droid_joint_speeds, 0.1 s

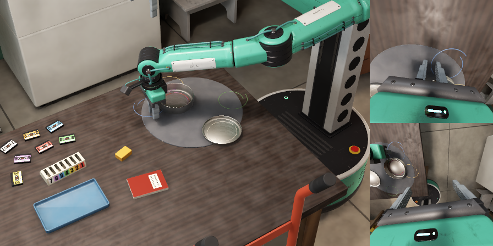R joints 107 39 -94 88 -77 98 -131, 639 -227 257, 0 0 -100, 0 -100 0, 110. L joints 84 -2 -95 37 91 -83 27, 766 -6 18, 0 0 -100, -22 -97 0, 22. Torso joints 581. Camera 1527 1211 1393, -42 -57 -71, -80 60 -2

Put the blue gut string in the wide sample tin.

[0.00, 0.00, 0.00, 0.00, 0.00, 0.00, 0.00, 0.00, -0.03, -0.01, 0.00, -0.03, -0.02, 0.03, -0.01, 0.80, 0.000]
